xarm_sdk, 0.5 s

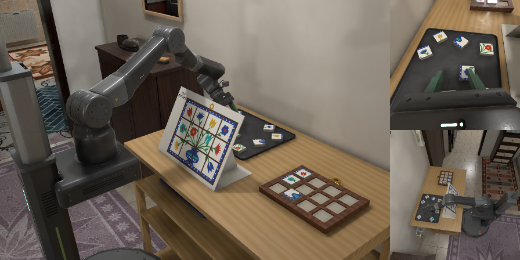R 745 46 80, 15 -69 -71, -97 -24 2, 60. Base. Camera -316 -1230 854, 49 75 -45, 82 -57 -6
arm.set_servo_cartesian([744.8, 46.0, 79.8, 178.0, -44.7, -74.5])
arm.set_gripper_position(462)
base.move(0.0, 0.0, 0.0)

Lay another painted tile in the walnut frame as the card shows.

arm.set_servo_cartesian([753.2, 108.5, 54.9, 179.9, -45.0, -74.3])
